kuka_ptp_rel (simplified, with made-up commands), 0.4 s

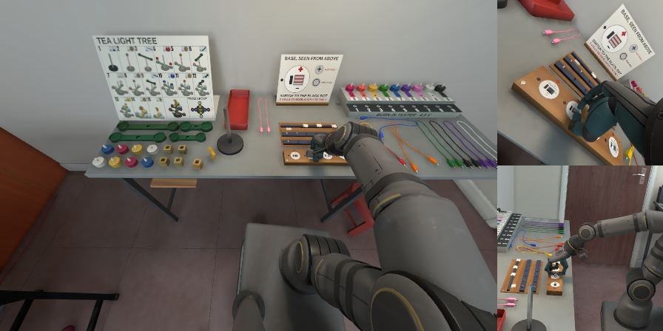R joints 3 -25 -6 135 8 34 -17, 382 -24 23, -2 -1 -100, 100 5 -2, 3, tips 15 28 90, 16 50 91, 6 38 53. Torso joints 240. Base. Camera 10 165 479, 56 5 -83, 9 -100 0

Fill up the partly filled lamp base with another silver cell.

PTP_REL {A1 0.51, A2 -1.63, A3 0.36, A4 0.62, A5 -0.84, A6 2.41, A7 0.58}
GRIP(2.4)
SET_middle({middle_x -1.0, middle_y -0.8, middle_z 8.2})
